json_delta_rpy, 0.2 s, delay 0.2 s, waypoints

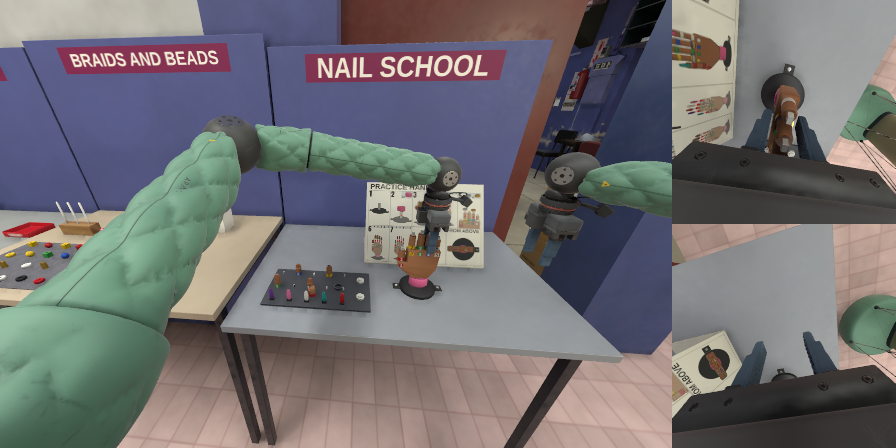R 811 -265 181, 0 0 -100, -97 -25 0, 53. L 803 -8 157, 0 0 -100, -96 -27 0, 34. Camera 144 31 521, 84 32 -44, 35 -94 0

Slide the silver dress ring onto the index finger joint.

{"right": {"position": {"x": -0.1, "y": 0.0, "z": 0.1}, "rotation": {"roll": -0.1, "pitch": 0.2, "yaw": 0.0}}, "left": {"position": {"x": -0.9, "y": 1.6, "z": 27.4}, "rotation": {"roll": 0.2, "pitch": -0.1, "yaw": 0.1}}}
